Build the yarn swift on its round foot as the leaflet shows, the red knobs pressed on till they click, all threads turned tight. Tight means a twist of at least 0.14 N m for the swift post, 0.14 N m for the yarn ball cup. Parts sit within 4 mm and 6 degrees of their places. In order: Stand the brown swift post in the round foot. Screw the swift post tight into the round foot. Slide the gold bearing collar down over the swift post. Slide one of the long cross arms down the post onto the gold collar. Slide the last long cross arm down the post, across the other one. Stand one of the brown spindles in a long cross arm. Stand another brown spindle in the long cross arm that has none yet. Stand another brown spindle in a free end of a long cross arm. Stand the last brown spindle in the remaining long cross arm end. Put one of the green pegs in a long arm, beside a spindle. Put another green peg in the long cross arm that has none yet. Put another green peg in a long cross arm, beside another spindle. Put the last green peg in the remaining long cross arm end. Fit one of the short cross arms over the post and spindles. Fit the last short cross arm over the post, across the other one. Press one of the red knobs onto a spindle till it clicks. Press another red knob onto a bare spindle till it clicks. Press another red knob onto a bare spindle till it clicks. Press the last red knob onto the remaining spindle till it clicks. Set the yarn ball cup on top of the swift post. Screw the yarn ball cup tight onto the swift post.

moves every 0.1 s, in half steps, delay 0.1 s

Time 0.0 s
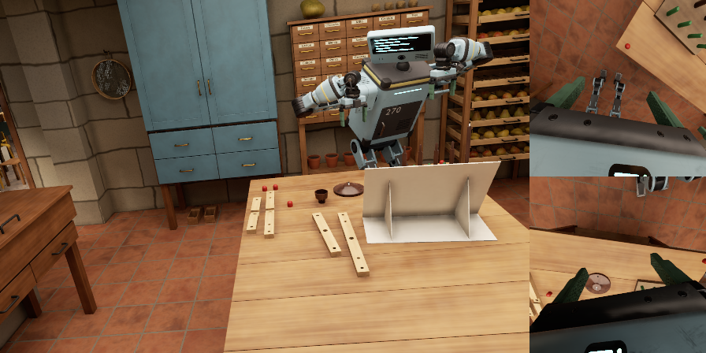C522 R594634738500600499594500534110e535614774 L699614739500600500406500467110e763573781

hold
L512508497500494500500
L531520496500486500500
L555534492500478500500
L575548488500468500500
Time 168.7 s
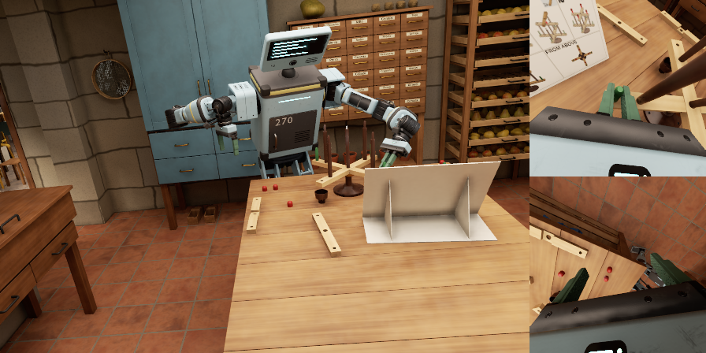C522 R443640694500600500439500580110e380602735 L601658640439565455441501580013e632624742

L500500500500500500518
hold
hold
hold
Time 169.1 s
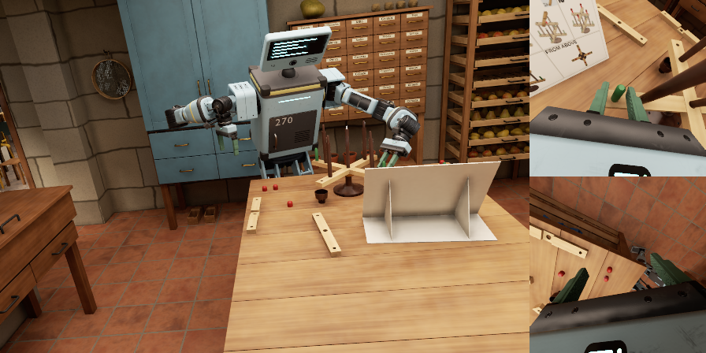C522 R444640694500600500439500580110e380602735 L601659640439565455441501580031e632624742

L502498501
L509484505
L517466512
L531452522502498501503
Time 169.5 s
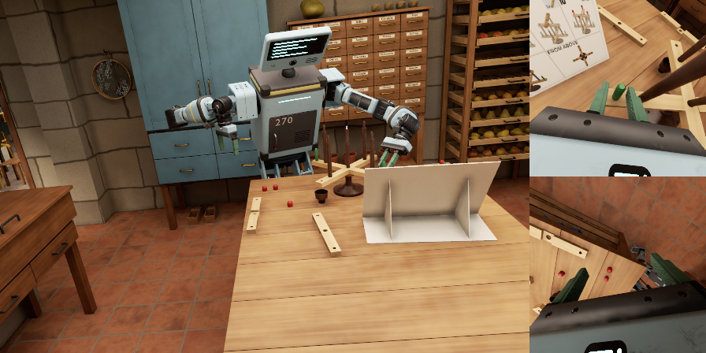C522 R443640694500600500439500580110e380602735 L603656640439565455441501580031e633624742

L544448528504494499507
L563464534510484495500
L582488540517474491500
L597514544520470489500
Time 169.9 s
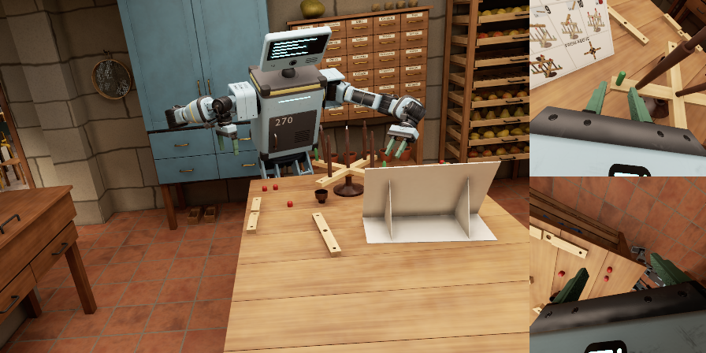C522 R443640694500600500439500580110e380602735 L614647647445569453434498575038e640619748

L604530544518470489500
L607538545516470490500
L604540548513472491500
L604538550513472491500
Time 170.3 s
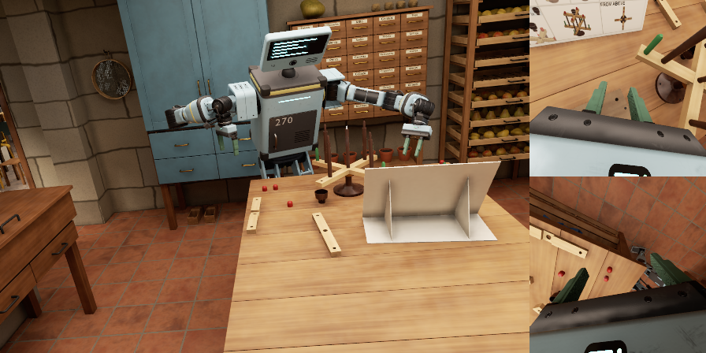C522 R443640694500600500439500580110e380603735 L637654657462579452418495557038e648616759

L604536550516470490500
L603534552516468490500
L603534554513468491500
L601534554513470491500
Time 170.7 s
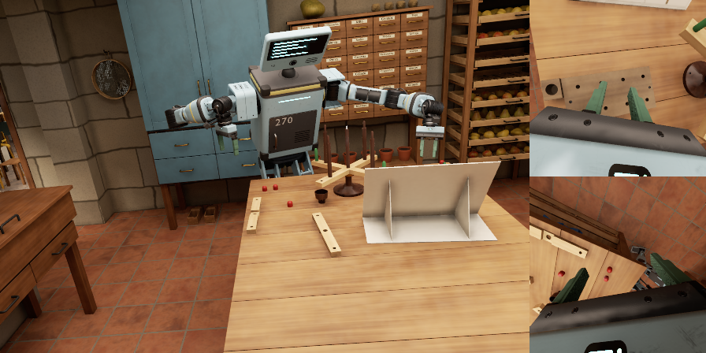C522 R443640694500600500439500580110e380603735 L660662668479586454407496536038e653616768

L595532552513472491500
L577528542511476493500
L557520532508482494500
L530510518506490495500
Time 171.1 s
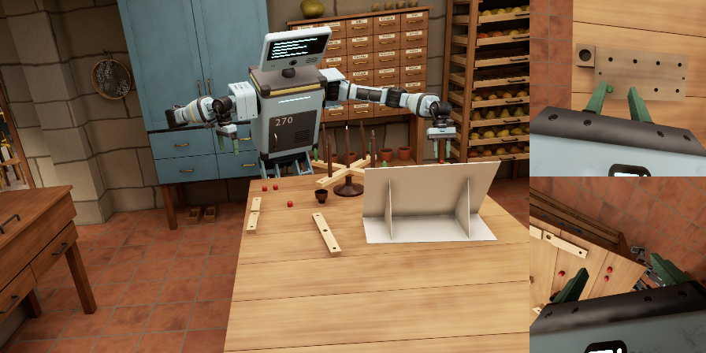C522 R444640694500600500439500580110e380602735 L678668678492591458402499517038e655616773

L513504506
hold
hold
hold
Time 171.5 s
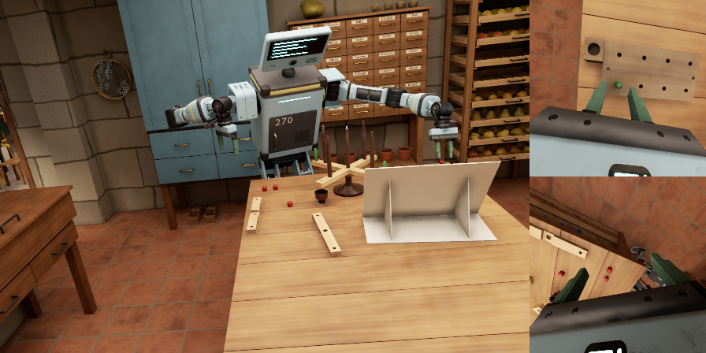C522 R443640694500600500439500580110e380602735 L681669680495591460401500514038e656615774

hold
hold
hold
hold
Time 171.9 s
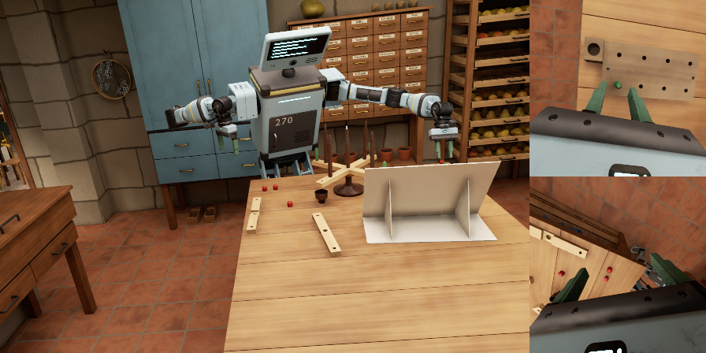C522 R443640694500600500439500580110e380602735 L681669680495591460401501515038e656615774

hold
hold
hold
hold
